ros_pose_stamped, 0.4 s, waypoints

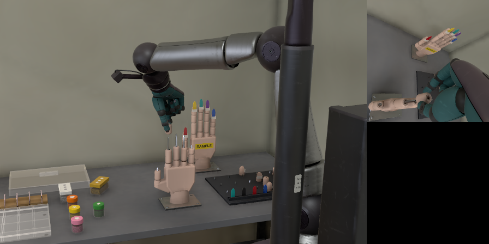R 514 140 239, -11 -14 -98, 79 -61 0, 5, tips 15 32 124, 16 60 125, 7 45 63, -10 42 56, -22 42 51. Camera -708 657 616, 88 -40 -27, -42 -91 1
pose: {position: {x: 0.5145, y: 0.1400, z: 0.2393}, orientation: {x: 0.893, y: 0.440, z: -0.080, w: 0.041}}
gripper: {position: 0.0051}
thumb: {thumb_x: 0.0151, thumb_y: 0.0323, thumb_z: 0.1243}
index: {index_x: 0.0155, index_y: 0.0601, index_z: 0.1254}
middle: {middle_x: 0.0068, middle_y: 0.0447, middle_z: 0.0628}
ring: {ring_x: -0.0105, ring_y: 0.0425, ring_z: 0.0559}
little: {little_x: -0.0221, little_y: 0.0422, little_z: 0.0510}

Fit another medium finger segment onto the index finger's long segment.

pose: {position: {x: 0.5143, y: 0.1416, z: 0.2350}, orientation: {x: 0.893, y: 0.441, z: -0.079, w: 0.040}}
gripper: {position: 0.0000}
thumb: {thumb_x: 0.0160, thumb_y: 0.0415, thumb_z: 0.1214}
index: {index_x: 0.0164, index_y: 0.0522, index_z: 0.1229}
middle: {middle_x: 0.0068, middle_y: 0.0442, middle_z: 0.0634}
ring: {ring_x: -0.0102, ring_y: 0.0424, ring_z: 0.0560}
little: {little_x: -0.0216, little_y: 0.0417, little_z: 0.0513}
